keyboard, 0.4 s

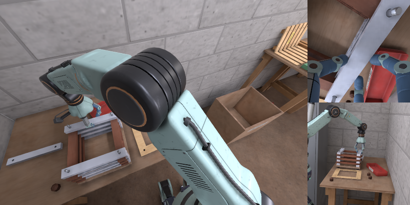R -296 522 296, 0 100 1, -34 -1 94, 44, tips 0 -30 147, 26 15 147, -26 15 147. Base. Head -13 53. Camera 681, 0 80 61, 100 0 0

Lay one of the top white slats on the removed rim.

> f4 x23 thumb 0 8 -3 index -11 -6 -5 middle 11 -7 -5
